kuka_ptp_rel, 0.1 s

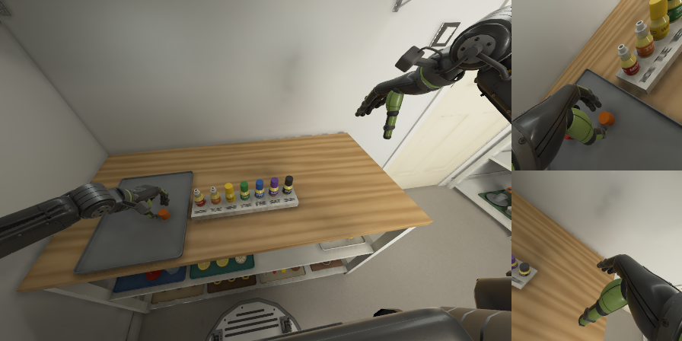R joints 99 75 -68 103 -98 87 -153, 468 -392 1120, 0 0 -100, 100 0 0, 96, tips 15 -12 123, 21 106 124, 4 106 125, -13 107 122, -28 104 102. L joints 73 69 -92 112 56 -44 36, 476 274 835, 0 1 -100, -94 35 0, 38, tips 15 -20 124, 23 -73 125, 6 -73 125, -10 -41 66, -22 -39 60. Torso joints 388. Base. Camera 102 -13 1359, 69 -11 -71, -15 -99 0

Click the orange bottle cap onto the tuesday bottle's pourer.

L: PTP_REL {A1 -0.78, A2 -0.25, A3 -0.12, A4 -0.32, A5 -0.96, A6 0.60, A7 0.53}
L: GRIP(30.5)
L: SET_thumb({thumb_x 0.0, thumb_y -0.9, thumb_z 0.0})
